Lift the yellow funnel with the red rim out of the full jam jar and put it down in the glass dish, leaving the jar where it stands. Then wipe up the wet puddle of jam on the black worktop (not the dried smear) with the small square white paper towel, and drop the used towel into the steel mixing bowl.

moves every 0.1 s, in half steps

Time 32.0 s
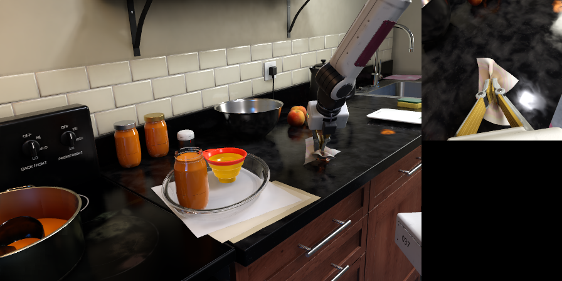C517 R578590509504581559600500493002

R502544501
R500530500
hold
hold
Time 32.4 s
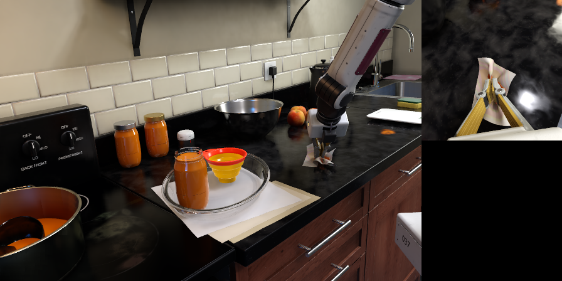C517 R578595509505580559600500492002

R500502500
hold
hold
R499502502
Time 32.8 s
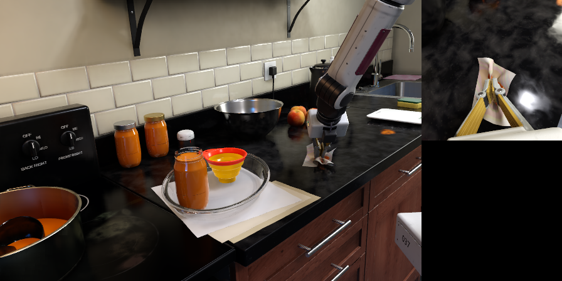C517 R578595509505580559600500492002

R500502504500500500500
hold
R500504504
hold
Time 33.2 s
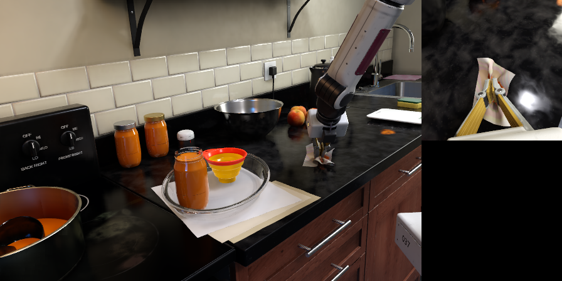C517 R578595510505580559600500492002

R501502498
R499502494
R498502492
R498504492
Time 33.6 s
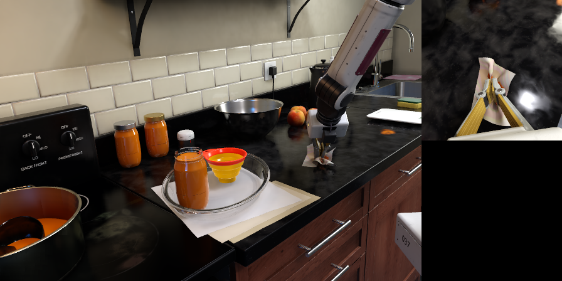C517 R578595509505580560600500492002

hold
R501504498
R501504503
R501504506
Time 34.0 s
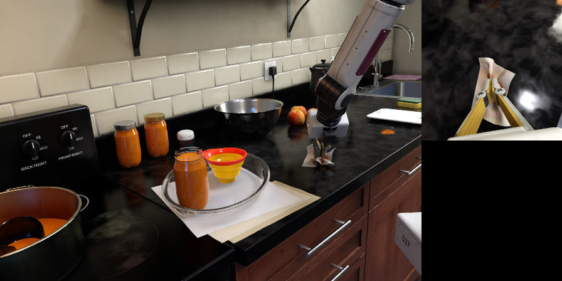C517 R578595509505580560600500492002

R502502508
R501502510
hold
R501504503
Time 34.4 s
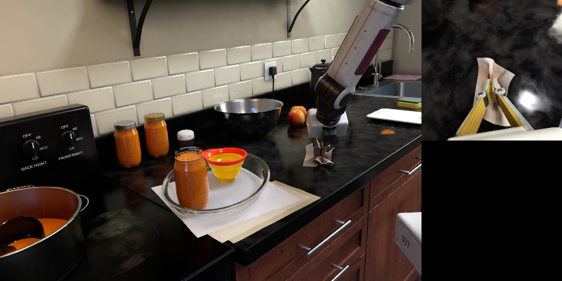C517 R578595510505580559600500492002

R499504497
R500504493
R499504490
hold
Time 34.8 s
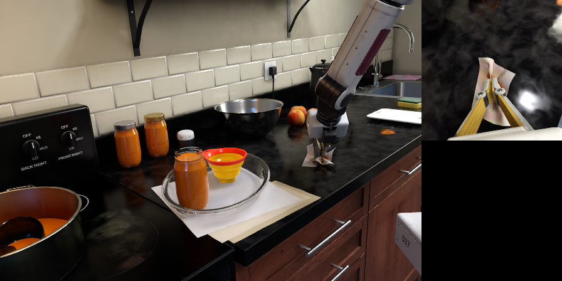C517 R578595509505580560600500492002

hold
hold
R502504501
R501504506
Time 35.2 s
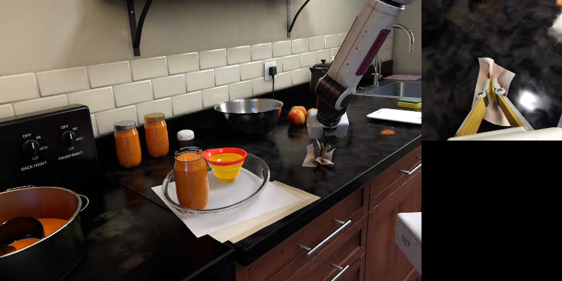C517 R578595509505580560600500492002

R502504508
R502502508
hold
R501504503
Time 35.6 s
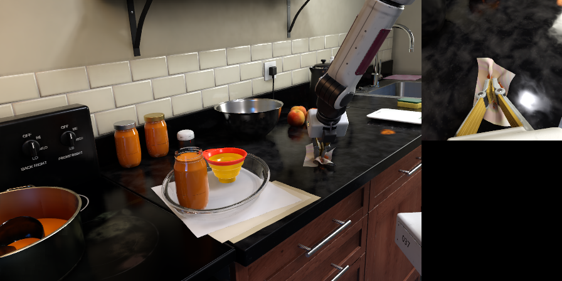C517 R578595510505580559600500492002

R499504497
R499504494
R498504492
R499502490
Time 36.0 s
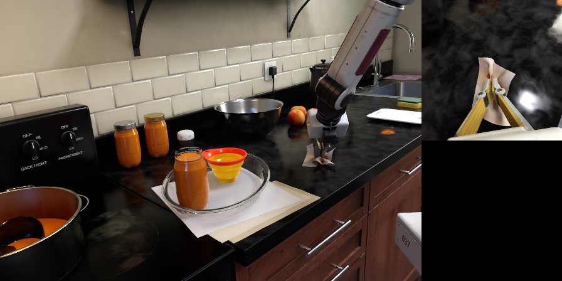C517 R578595509505580560600500492002

R500504493
R501504498
R502504504
R500504507
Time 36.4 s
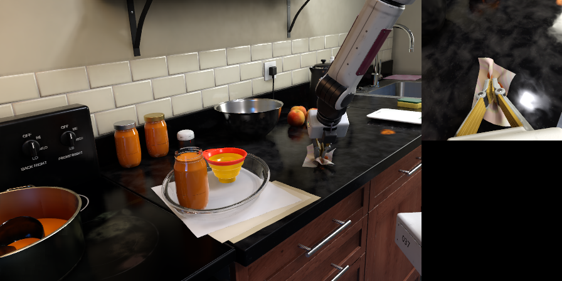C517 R578595509504580560600500493002

R501504510
R501504510
hold
R501502503
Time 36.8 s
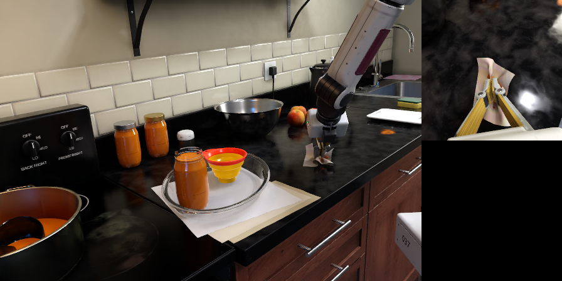C517 R578595510505580559600500492002

R501502498
R500502496
hold
hold
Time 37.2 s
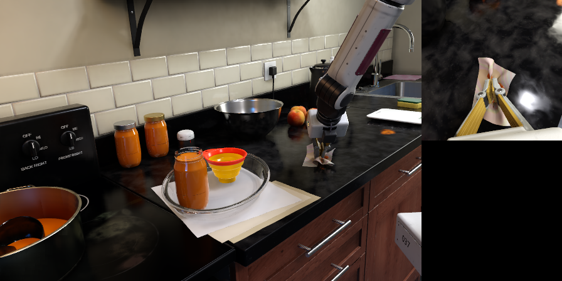C517 R578595509505580560600500492002

hold
R501498498
R502478497
R507460493
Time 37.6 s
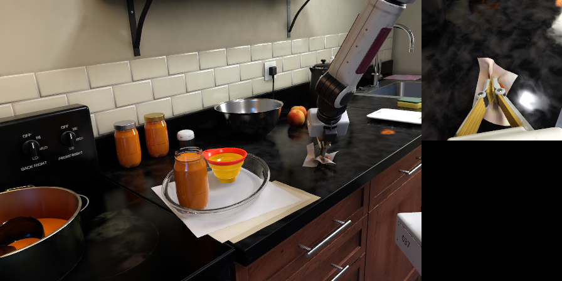C517 R578593509505580559600500492002

R521466478
R533494466
R528524470
R514536485
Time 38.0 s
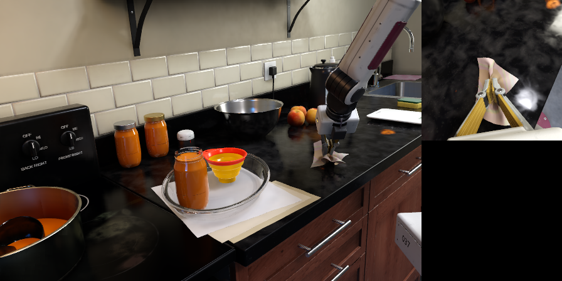C517 R583592504505580560600500492002

R503528495
R501514498
hold
hold
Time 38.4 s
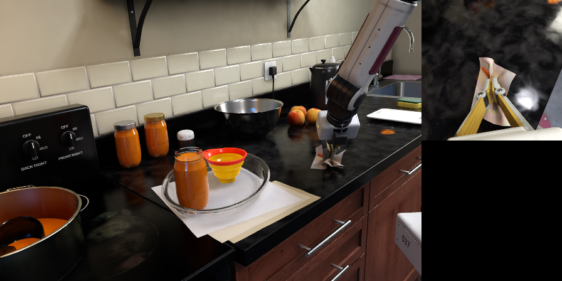C517 R583595504505580559600500492002

hold
hold
R500502504
R500504507
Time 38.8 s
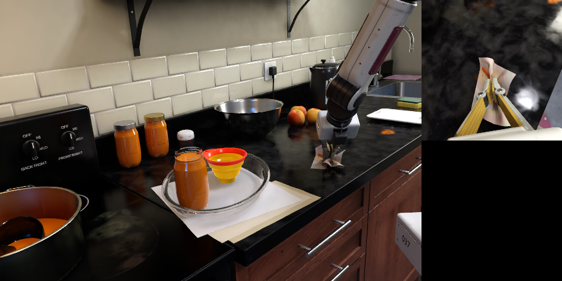C517 R583595504505580559600500492002

hold
R502506501
R499506497
R500504493
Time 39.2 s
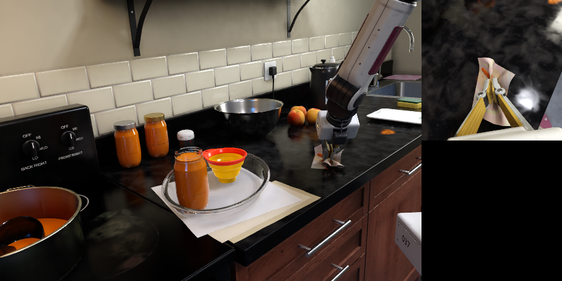C517 R583595504505580560600500492002

R499504490500500500500
R499504490
R500504493
hold
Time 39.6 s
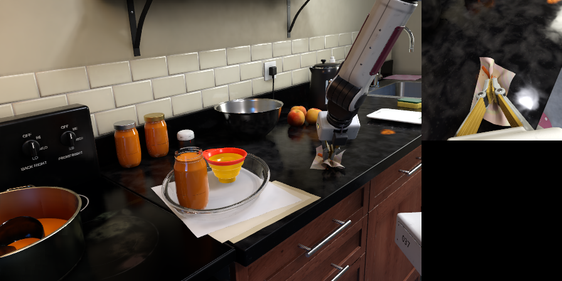C517 R583595503505580560600500492002

R502504501
R501504506
hold
hold
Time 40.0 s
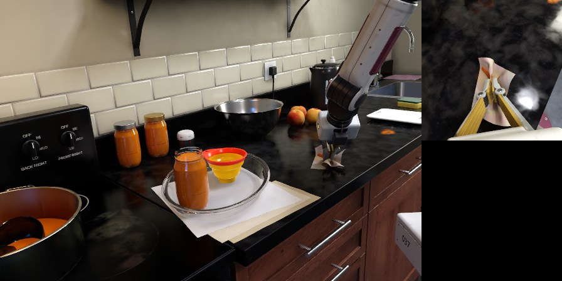C517 R583595503504580560600500492002

hold
R501502503
R499486502
R499466502
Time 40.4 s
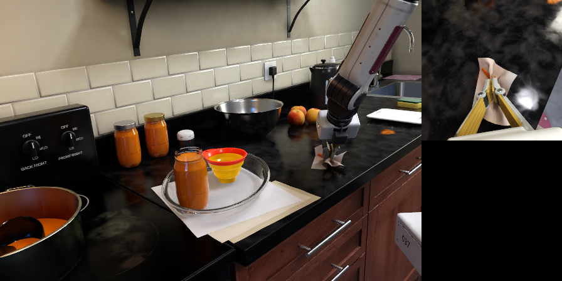C517 R583593504505580560600500492002

R486438503
R467424503
R434436504
R405462505498498499500
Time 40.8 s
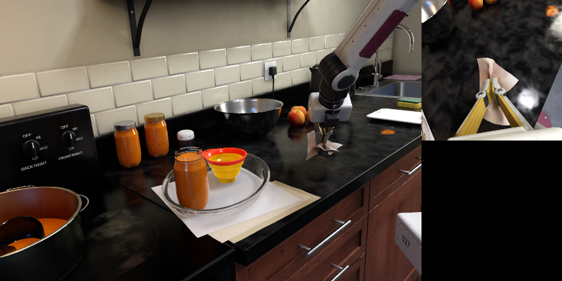C517 R575581504504580560600500492002

R387486508
R386494509500500500500
R401498507
R423500506
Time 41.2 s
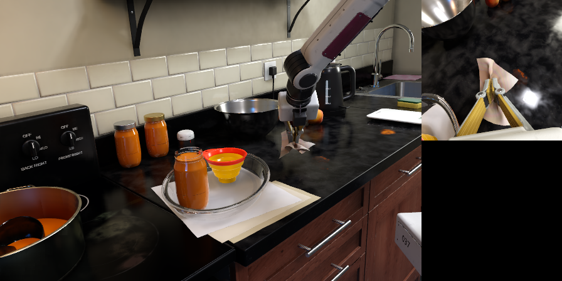C517 R555580505505580559600499492002

R456500503
R480500502
hold
hold
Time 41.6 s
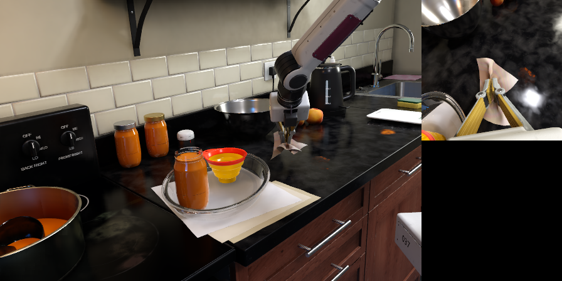C517 R551580506505580559600500492002

hold
hold
hold
R523502505
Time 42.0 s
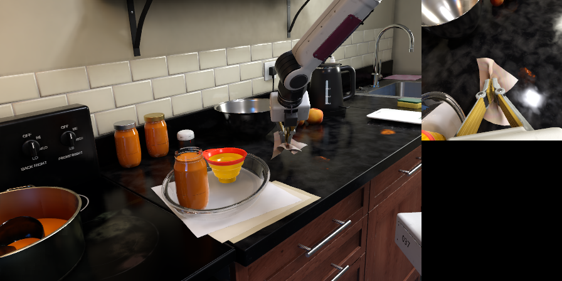C517 R552580506505580559600500493002

R549502509
R579504514
R594504516
R607506517
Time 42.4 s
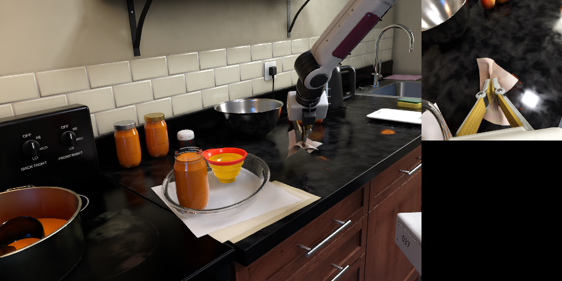C517 R566581508504580559600500493002

R609510518
R592524515
R566538511
R535548505
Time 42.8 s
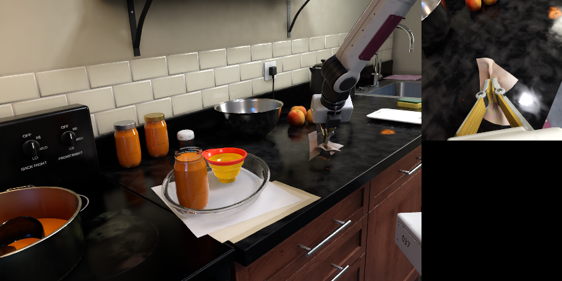C517 R582586511504580559600500493002

R515550502
R503546499
R502540501
R500526500
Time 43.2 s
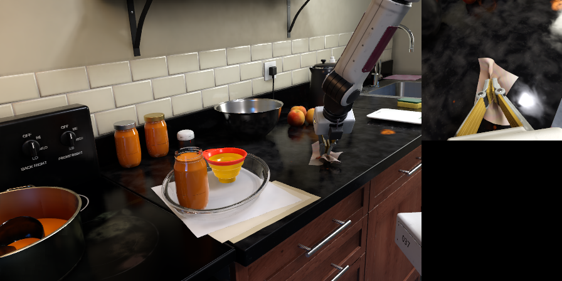C517 R583594511505580559600500493002

hold
hold
hold
hold
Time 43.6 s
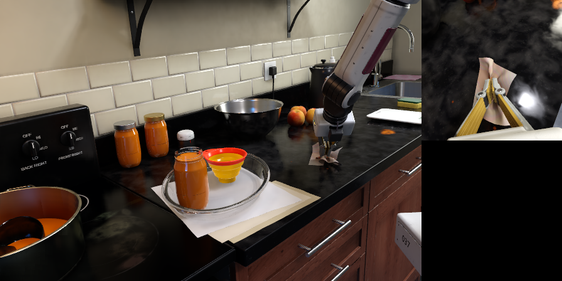C517 R583595511505580560600500493002

R501502503
R501504506
hold
hold
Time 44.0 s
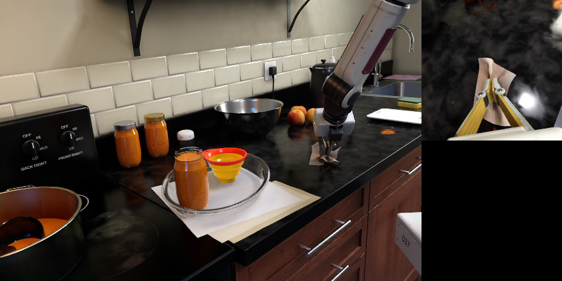C517 R583595512504580560600500493002

R498502499
R499502494
R500504493
R501504491
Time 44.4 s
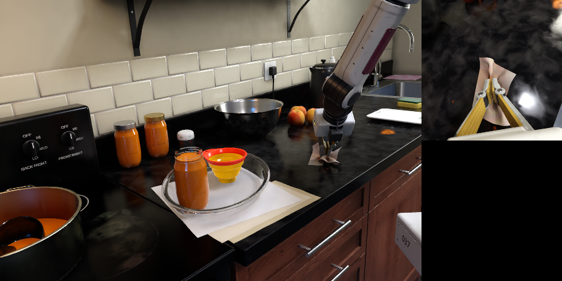C517 R583595511505580560600500492002

R500504493
hold
R500504500
R501504506
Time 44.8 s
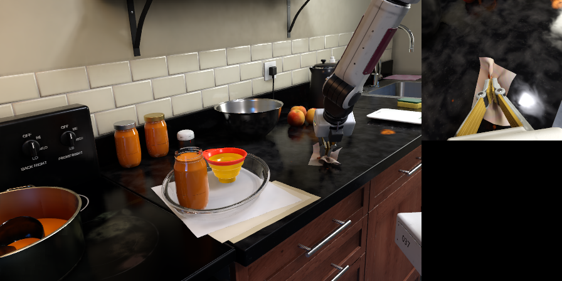C517 R583595511505580560600500492002

R500504507
R501504510
hold
hold
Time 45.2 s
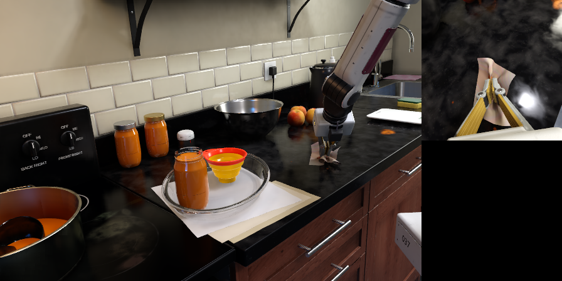C517 R583595512504580560600500493002

R500502500
R500502496
hold
hold
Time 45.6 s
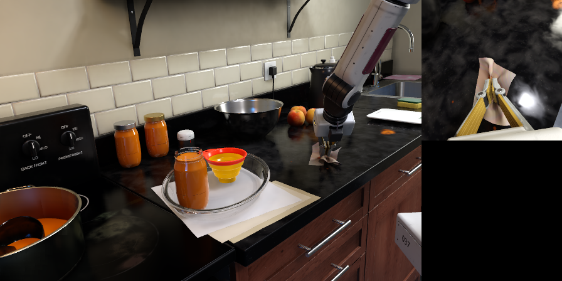C517 R583595511504580560600500492002

hold
R500500500
R500482500
R497460501
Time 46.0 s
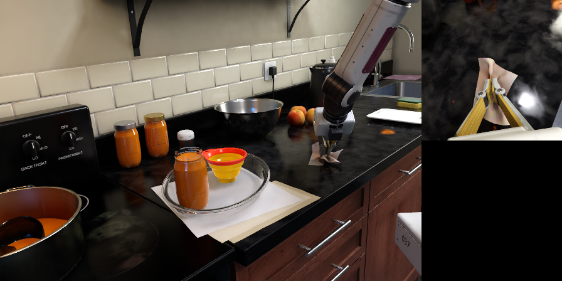C517 R583593511505580560600500493002

R483436504
R466424509
R435438521
R406462531
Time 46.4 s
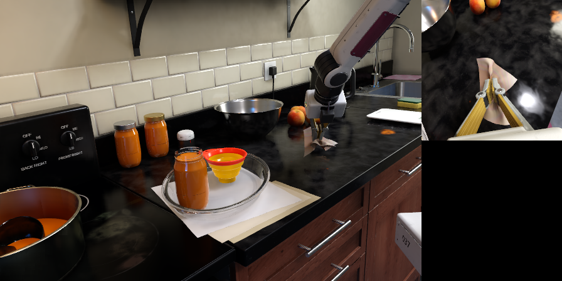C517 R575581514504580559600500492002

R387486538
R384496539
R396500534
R415500527502500501500
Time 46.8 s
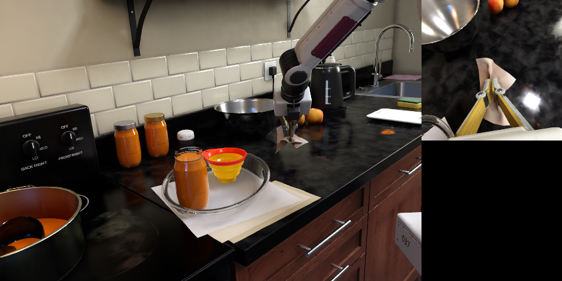C517 R554580520505581559600499492002

R446500518
R476500509
hold
hold
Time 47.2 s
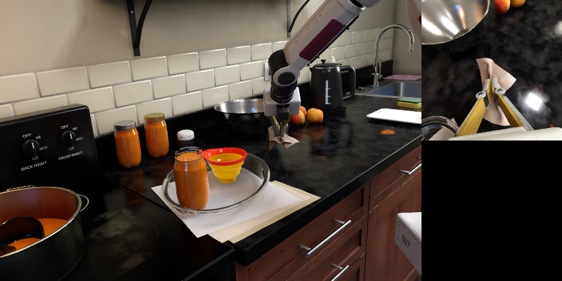C517 R550580522505580560600500492002

hold
hold
hold
hold
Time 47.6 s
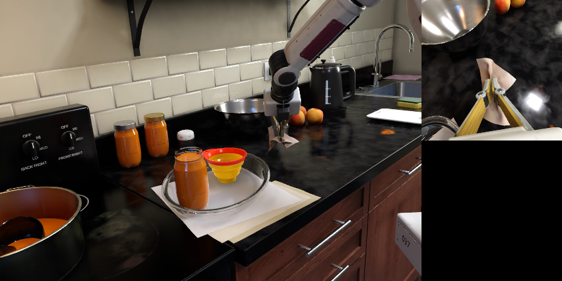C517 R550580522505580560600500492002

hold
hold
hold
hold
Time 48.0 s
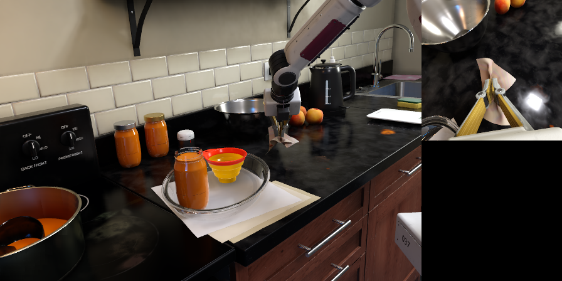C517 R550580522505580560600500492002

R500474504502498501500
R496446510502494501500
R494410517503490502500
R491394525504486500500
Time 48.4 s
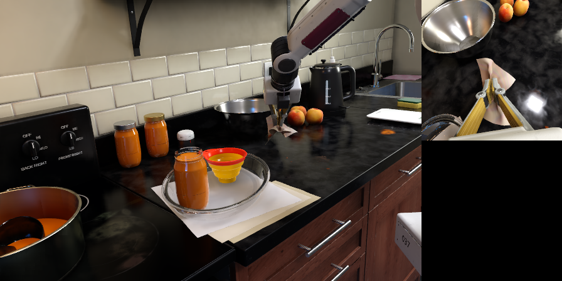C517 R549569524502579561600501496002

R487390544504484500500
R482400564504484500500
R475424590506488501500
R469452608507490500500
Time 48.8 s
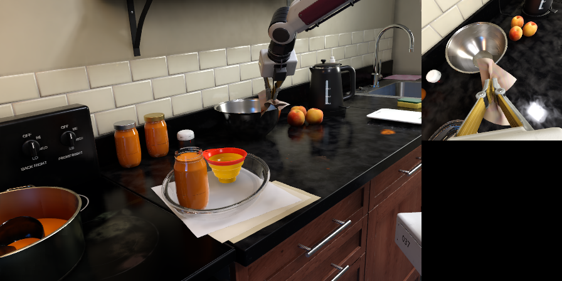C517 R545552537495577563600501506002

R464478619507490500500
R465492622509492501500
R465498624509492501500
R465502624509492501500
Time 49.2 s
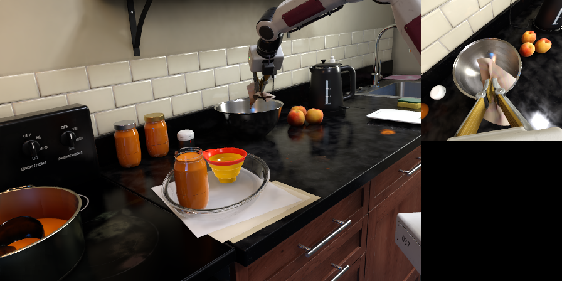C517 R538550559492575566599501511002

R465512624509492501500
R467526618509492501500
R471552595
R480574570506494501500
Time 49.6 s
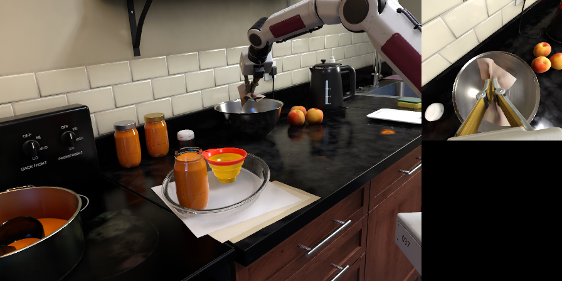C517 R533556579490573568599500515002

R488578538
R494564517
R498536503
R498516499
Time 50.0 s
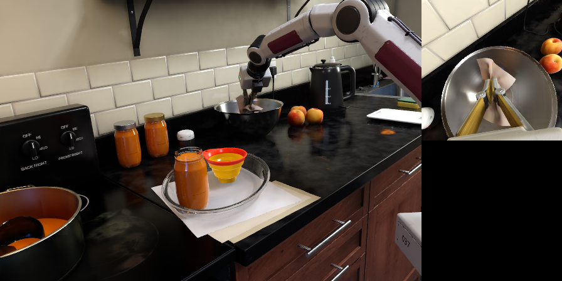C517 R532566582488572569599500517002

hold
hold
R500500500
hold
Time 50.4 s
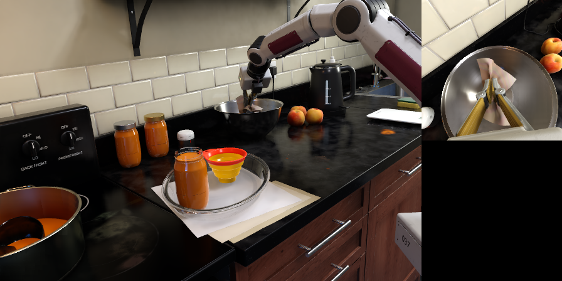C517 R531566582488572569599500517002

R500500500500500500540
R500500500500500500540
R500500500500500500540
R500500500500500500540
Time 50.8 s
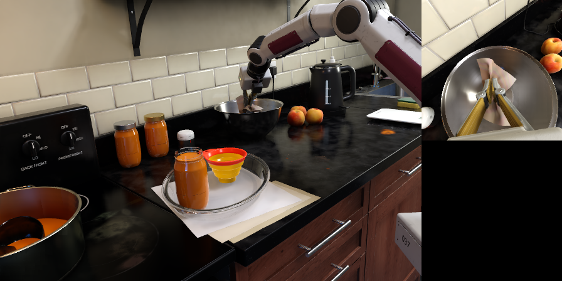C517 R531566582488572569599500517005

R500500500500500500540
R500500500500500500540
R500500500500500500521
hold
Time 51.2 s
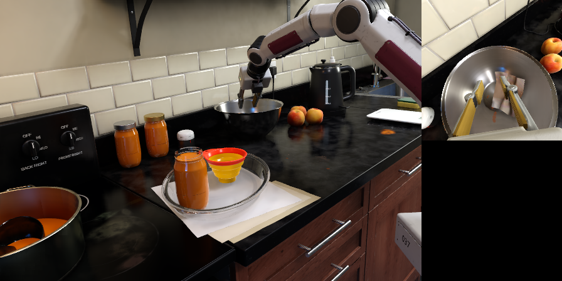C517 R531566582488572569599500517043

hold
hold
hold
hold
